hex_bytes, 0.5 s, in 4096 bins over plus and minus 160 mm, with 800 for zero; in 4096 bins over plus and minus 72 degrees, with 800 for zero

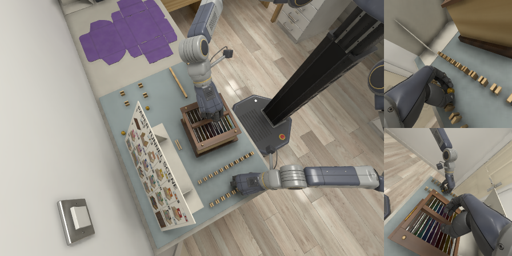R 68 605 275, 2 100 -1, 43 -2 -90, 28, tips 15 26 125, 24 68 126, 7 68 126, -10 40 66, -21 39 60. L 194 786 39, 1 100 0, 99 -1 13, 11, tips 15 -34 124, 24 -59 125, 6 -60 125, -9 -40 58, -21 -40 53. Base. Camera 813, -1 94 33, 100 1 0

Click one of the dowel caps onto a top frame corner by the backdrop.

57D56A72278B7C7A5BB468008008008008008008008008008008008008008008008C073B4B9800800800FFF8008008008008008008008008007F47F47F07F87EA7E8800800800
